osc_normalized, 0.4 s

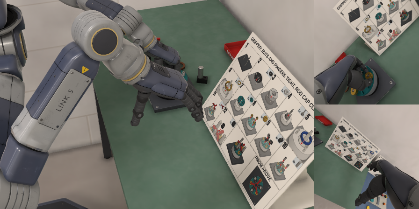R 375 -380 327, 0 0 -100, 100 0 0, 96, tips 15 -12 123, 21 106 124, 4 106 125, -13 107 122, -28 104 102. L 511 43 82, 0 -1 -100, -97 23 0, 9, tips 15 -31 125, 15 -66 125, 7 -43 73, -10 -40 65, -21 -39 59. Base. Camera 199 -974 865, 20 74 -64, 96 -28 -2

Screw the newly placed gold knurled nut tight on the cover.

[0.000, 0.000, 0.000, 0.000, 0.000, 0.000, -1.00, 0.000, 0.000, 0.000, 0.000, 0.000, 0.000, 0.000, 0.000, 0.000, 0.000, 0.000, 0.000, 0.000, 0.000, 0.000, -0.001, -0.003, -0.002, 0.002, 0.002, -0.266, 1.00, 0.001, -0.031, -0.015, 0.005, 0.023, -0.010, 0.000, -0.001, -0.016, 0.000, 0.000, -0.016, -0.002, 0.000, -0.016, 0.000, 0.000, 0.000]
